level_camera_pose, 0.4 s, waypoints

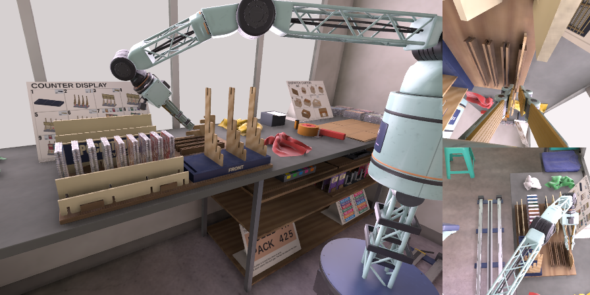R -139 254 994, 60 70 39, -55 0 84, 15. Base. Camera 354, 1 34 94, 100 -4 0
R465563498560570539445500584015 B500500500

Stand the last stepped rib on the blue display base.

R472572503559571539445500584015
